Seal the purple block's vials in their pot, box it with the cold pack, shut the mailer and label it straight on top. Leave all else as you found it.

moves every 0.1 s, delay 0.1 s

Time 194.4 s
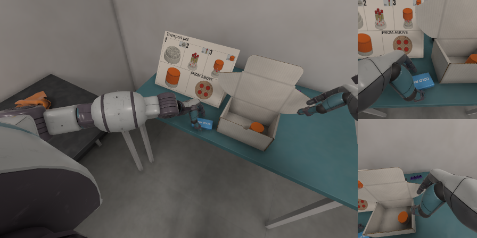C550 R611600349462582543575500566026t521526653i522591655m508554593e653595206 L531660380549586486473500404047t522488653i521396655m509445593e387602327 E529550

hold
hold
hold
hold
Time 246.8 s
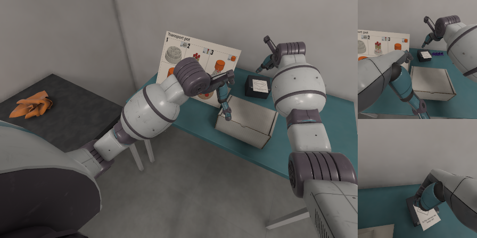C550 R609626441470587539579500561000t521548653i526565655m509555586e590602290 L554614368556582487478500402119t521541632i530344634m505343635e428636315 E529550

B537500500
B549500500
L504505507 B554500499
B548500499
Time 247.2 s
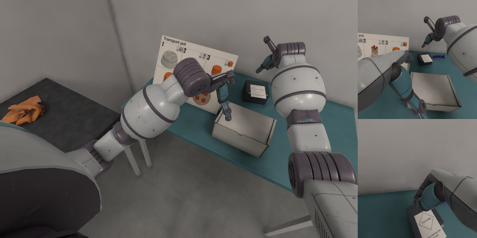C550 R609626441470587539579500561000t521548653i526564655m509555586e589603288 L554614368556582488478500402119t521541632i530344634m505343635e427636313 E529550

B535500499
B516500500
hold
hold
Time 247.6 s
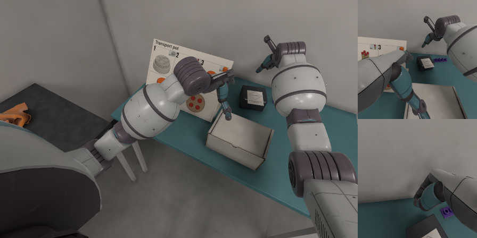C551 R609627441469587539579501561000t521548653i526565655m509555586e590602290 L554614368556582487478499402119t521541632i530344634m505343635e428636314 E529551

hold
hold
hold
L501501502
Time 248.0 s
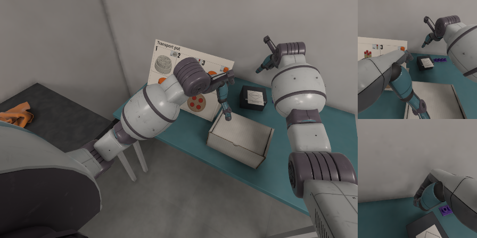C550 R609626441470587539579500561000t521548653i526565655m509555586e590602290 L554614368556582487478500402119t521541632i530344634m505343635e428636315 E529550

hold
hold
hold
hold
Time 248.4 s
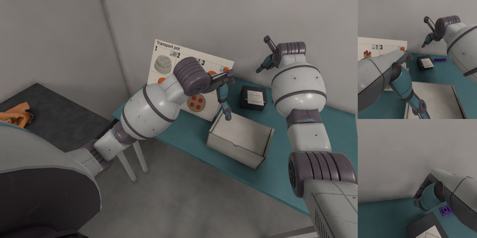C550 R609626441470587539579500561000t521548653i526565655m509555586e590602291 L554613368556582488478500402119t521541632i530344634m505343635e428636315 E529550

R501501501 Lt500499501i499501501m500501500
Lt500495506i497506507m500519506
Lt502488512i494517514m500561503
Lt501480515i494520515m502590475
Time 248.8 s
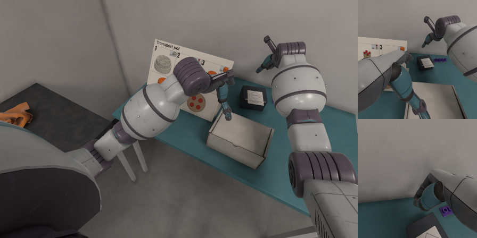C551 R609626441470587539579500561000t521548653i526565655m509555586e590602290 L554614368556582487478500402119t521538636i528347638m505356639e428636315 E529550

Lt501479513i495520512m503576454
Lt502485508i497513506m503537463
hold
Lt499497501m500503493
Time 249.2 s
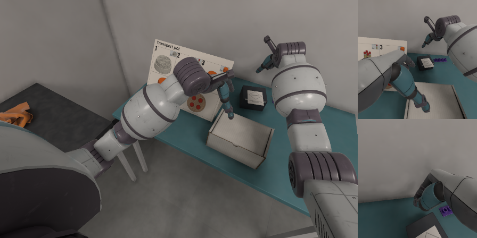C550 R609626441470587539579500561000t521548653i526565655m509555586e590602290 L554614368556582487478500402089t524516651i522369652m508443599e428636315 E529550

Ri500498499 Lt497499500
R500505501 Lt497492501i500503501
R502515503 Lt499490502i500505502
R503527504 Lt500491501
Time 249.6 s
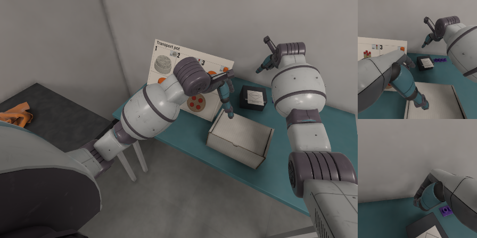C550 R609628442470587539579500561000t521548653i525565655m509555586e590602291 L554613368556582487478500402078t521508653i521373653m508446594e428636315 E529550

R503535504 Lt500494500i500504501
R502536503e499502499 Lt500496500i500505500
R501534501e505500497 Lt500495500i500503500
R501530499e504502496 Lt500495500i500500499
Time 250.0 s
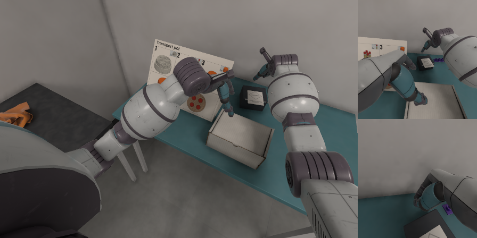C550 R610641443469587539579500561000t521548653i525565655m509555586e589603291 L554614368556582487478500402067t521501653i522383656m508446594e428636315 E529550

R500527496e500506496 Lt500495500i500497498
R499522494 Lt500495500i500496498
R498512491 Lt500495500i500495498
R498504489 Lt500495500i500490498
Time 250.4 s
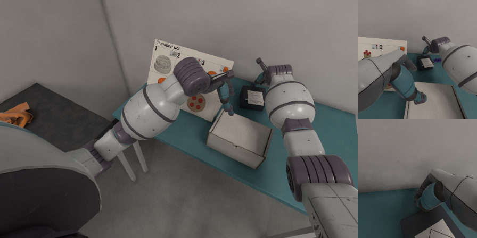C550 R610651441470587539579500561000t521548653i525565655m509555586e589605289 L554614368556582487478500402059t522495653i522386657m508446594e428636315 E529550

R497501489 Lt500496500
R497502487i501496499 Lt500496500i499492498
R497502486t498498500 Lt500496500
R497502485t497496500i501495499 Lt500496500
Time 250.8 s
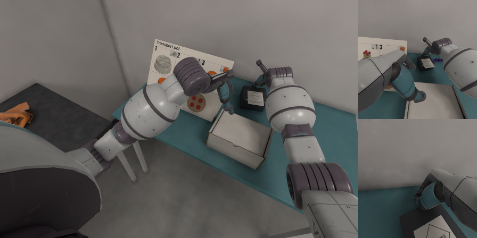C551 R609651438470587539579501561000t524553652i525568656m509555586e590609285 L554614368556582487478500402058t522490653i522378655m508446594e428636314 E529550

R497502485 Lt500496500
R497502487
L500498499t499497500
Rt495494501i501495499
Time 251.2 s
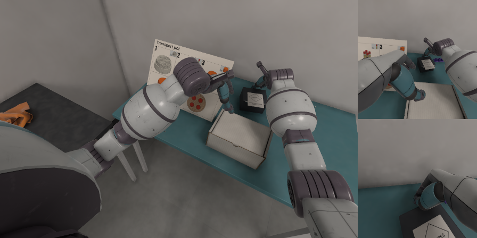C551 R609650435470587539579501561000t526554651i525569656m509555586e591612282 L554614368556582487478500402054t522486653i521377655m508446594e428636315 E529550

Lt500498500
Rt495494500
Lt500498500
Ri500496499
Rt495494501
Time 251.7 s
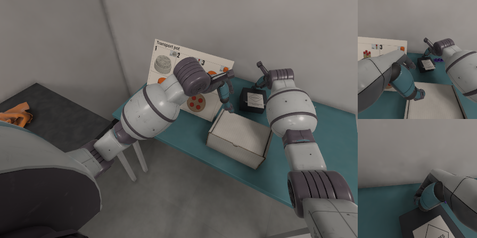C551 R609650434469587538579501561000t526553650i526568656m509555586e591612282 L554614368556582487478500402052t521483653i521377655m508446594e428636315 E529550

Lt500499500
Ri500497499 Lt500499500
Rt495494501 L499497498
Lt500499500
Rt495494500i500498499 Lt500499500
Rt495494500i500499499
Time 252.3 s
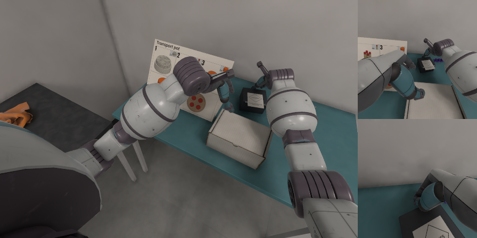C551 R609650434469587538579501561000t526552650i526567656m509555586e591612282 L553613368556582487478500402050t521482653i521377655m508446594e428636315 E529550

Rt495494500 Lt500501500i500502501m500500499
Rt495494500i500501500 L500499499t500503500i501500500
Lt500499500i500503500
Li500503500
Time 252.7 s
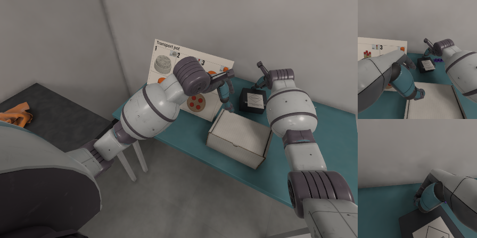C551 R609650434469587539579501561000t526550650i526566655m509555586e591613282 L553613368556582487478500402051t521483653i522378655m508446593e428636315 E529550

Rt495494501 Lt500498500i500504500
Ri500502501 Lt500499500i500503500
Lt500499500i500503500
Rt495493501 Li500503500
Lt500499500i500503500
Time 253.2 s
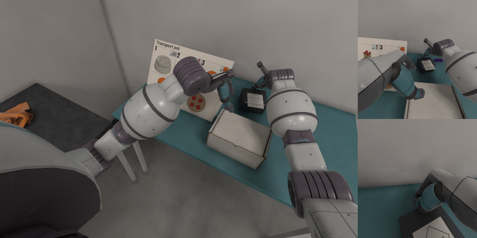C551 R609650434469587539579501561000t526552649i526569656m509555586e591613282 L553613368556582487478500402045t521481653i522385655m508446593e428636315 E529550

Rt496502498i502489496 Lt500498500i500503499
Rt498513494i504476489m500500499
Rt498516492i505474487m500500496 Li500503500
Rt497508495i505483492 Lt500498500i500506500
Rt497501499i504490497m500500496 Li500506500
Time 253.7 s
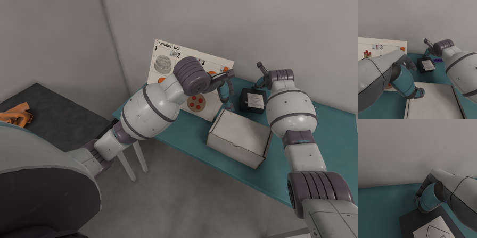C551 R608651434469587539579501561000t526554647i525566655m509555584e591613281 L554613368556582487478500402042t521479653i522388654m508446593e428636315 E529550

R500502497t496494502i502497500m500500496 Lt500498500i500505500
Rt494489503i496502501 Lt500498500i500506500
Ri497501501m500501499 Lt500498500
Rm500500503 Lt500498500i500505500
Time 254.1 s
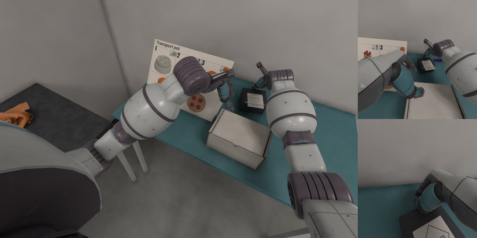C551 R609651434470587539579501561000t527553647i527568656m509555579e591613281 L553613368556582487478500402036t521477653i522396655m508446593e428636315 E529550

Rt495495502i501495499m500500505 Lt500498500i500505500
Rt497506497i504482493 Lt500498500i500505500
Rt496503498i502487495m500501498 Lt500497500i500505500
R499502497t496499500i500494498m500500496 Lt500497500i500505500
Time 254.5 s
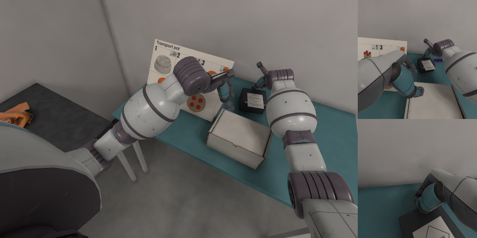C551 R609651434469587539579501561000t527553647i528567656m509555583e591613281 L554613368556582487478500402031t521475653i522402655m508446593e428636315 E529550

R501499504t495493502i498498499m500500499 Lt500497500i500505500
R503495512t495483503i498508501m500499506 Lt500497500i500505500
R504486517t495477503i497521503m500500507 Lt500496500i500505500
R503476517t498482503i496520502m500500508 Li500505500
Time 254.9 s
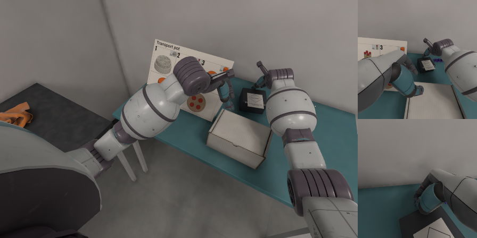C550 R609650436469587539579501561000t523547649i527567655m509555582e591611284 L553613368556582487478500402024t521472653i522408655m508446592e428636315 E529550

R501467509500499500500t499491502i497511499m500500507 Lt500496500i500505500
R498460500500497500500t500498502i498501498m500500506 Lt500496500i500505500
R492461488500490501500t500502501i499499499e517499492 Lt500496500i501505500
R485468478499480502500i500498500 Lt500496500i501505500
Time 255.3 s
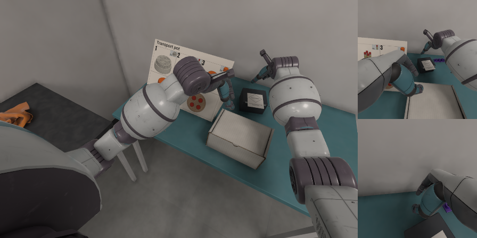C551 R609638440469587539578501562020t521530652i523586656m509554592e592605288 L554613368556582487478500402017t521467653i522414655m508446592e428636315 E529550

R480481469500472503500t500502500i500498499 Lt500496500i501505500
R477488464503467504500t500502500i500498499 Lt500496500i500505500
R478494460508465503500 Lt500496500i500505500
R481495459513465502500t500501501e524519465 Lt500496500i500505500
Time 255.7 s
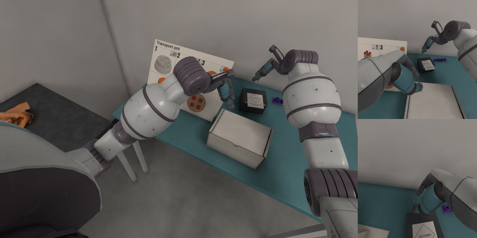C550 R601628429456586527553501585016t521532652i523583655m509555593e601609280 L554613368556582487478500402009t522462653i523420655m508446592e428636315 E529550

R487500458518468501500t500501501e528519459 Lt500495500i501505500
R492504458521471501500e521522457 Lt500495500i501505500
R498510459525475499500 Lt500495500i501505500
R502512460529479498500 Lt499495500i500505500
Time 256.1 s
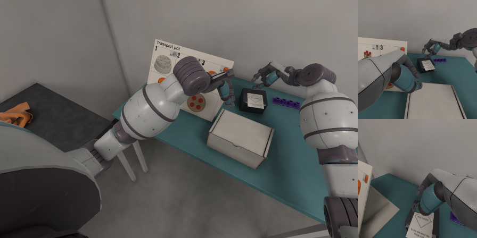C550 R594627410446580525508475597014t521534653i523583655m509555593e611620260 L553613368556582487478500402000t522456653i524427655m508446593e428636315 E529550

R508516462532484497500 Lt499495500i500505500
R513519463532489496500 Lt500495500i501505500
R517522465531493495500 Lt500497500i500504500
R519524468529497495500t500501500 Lt501494498i501506498m500500499
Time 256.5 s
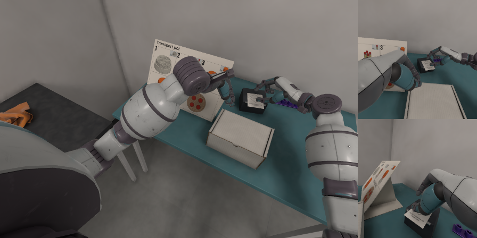C550 R597631397444571544488441580014t521534653i523583655m509555593e607631247 L553613368556582487478500402000t521451654i525432655m508446593e428636315 E529550

R517522475524499495500 Lt501488496i502512496m501500496
R512518482517500496500 Lt501485495i502514495
R507510491510500498500 Lt501494498i501506498m500500496
Lt501497499i501503499m500500496
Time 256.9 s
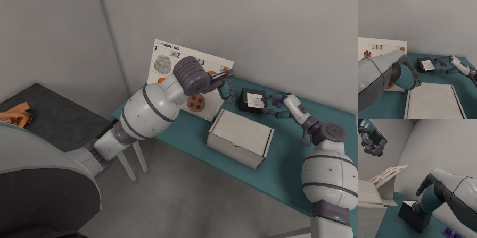C550 R605639387448555565480418554013t521535653i523583655m509555593e596641238 L554613368556582488478500402000t521449653i525434655m509446589e428636315 E529550

Li501503499m500500496
Li501503499m500500497
Lt500497498
Li500503499
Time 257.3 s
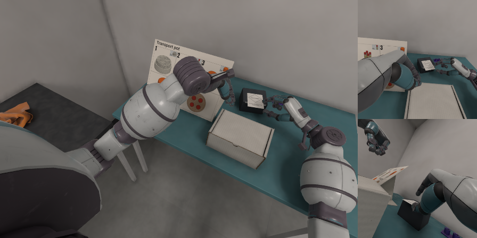C550 R605639387448554566480417552013t521535653i523583655m509555593e596641238 L554613368556582487478500402000t521450653i525433655m509446585e428636315 E529550

Lt500497499m500500501
R498503501499500500500
R495510505498500499500
R491515510496500499500
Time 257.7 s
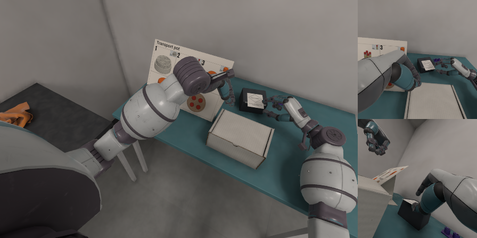C550 R605640387448554566480417553013t521535653i523583655m509555593e596641238 L553613368556582487478500402000t521450653i525433655m509446585e428636315 E529550

R488514514496501499500e504495505
R487509516e508494505
R488505514 Li501502500
R490504511
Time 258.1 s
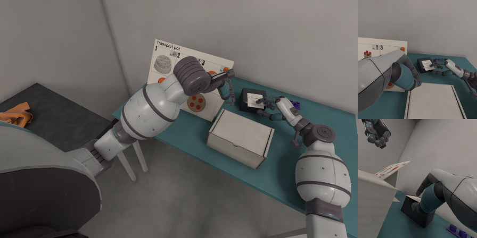C550 R601645392449558564480420556013t521535653i523583655m509555593e597640240 L554613368556582488478500402000t521450653i525433655m509446585e428636315 E529550

R494500507
R499499502500500499500 Li500503499
hold
R501500499
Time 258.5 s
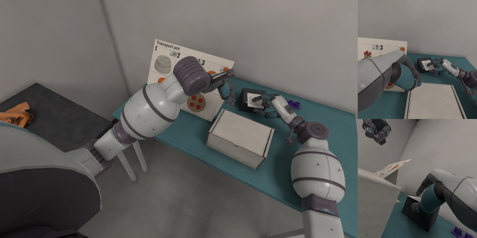C550 R598646395449558564480420557013t521535653i523583655m509555593e596639242 L554613368556582487478500402000t521450653i526433656m509446585e428636315 E529550

Lt500497499
hold
Ri500498500 L500501500i501502499
Rt500504500i500495500 L502505503
Ri501494500 L505511507
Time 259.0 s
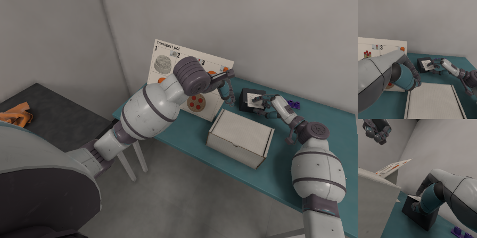C550 R598646395449558564479420557013t521535653i523582655m509555593e596639242 L554613368556582487478500402000t521450653i526433655m509446585e428636315 E529550

Rt500504500i501494500 L506513510
Rt500504500i501494500 L506513510
Rt500504500i501494500 L504508506
Rt500504500i501494500
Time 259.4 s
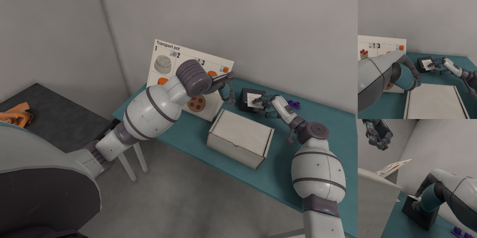C550 R598646395449558564479420557005t522540653i524575655m509555593e596639242 L556618371556582487478500402000t521450653i526433655m509446585e429636315 E529550

Rt500504500i501494500
R500500500t500504500i500497499
Rt500501500i500496499
Rt500504499i501493498m500500498
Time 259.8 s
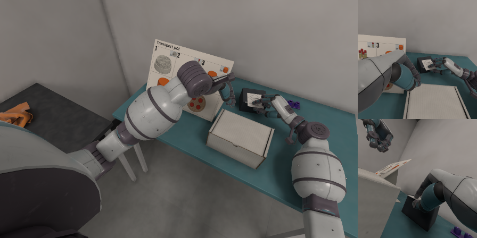C550 R598645395449558564479420557000t522543653i525570656m509555593e596639243 L556618372556582487478500402000t521450653i526433655m509446585e429637314 E529550

Rt501507498i502489497m500499496 L500500501
R500500501t501509497i502489496
R500492501m500500496
R500482500m500500496
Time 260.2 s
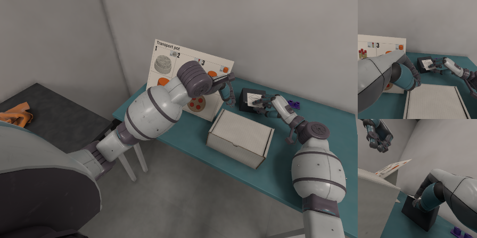C550 R598645395449558564479420556000t522545653i525569656m509554590e596639243 L556618372556582487478500402000t521450653i526433655m509446585e429637314 E529550

R500472500t500505499m500500496
R500467499t500504499i501494498m500500496
R499465498500500501500t499500500i500499500m500500496
R497467496501501501500t500499500i499500500m500500497
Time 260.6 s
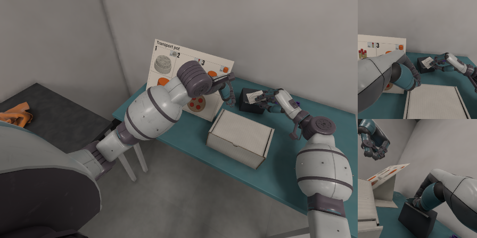C550 R598636395449558564479420557000t522548652i526564654m509554585e599638242 L556618372556582487478500402000t521450653i526433655m509446585e429637314 E529550

R490472485502503504500m500501499e500508479
R481479472504506507500e488520463
R471487456506510511500t501502500i500498500e471532445
R464490447508512514500t501503499
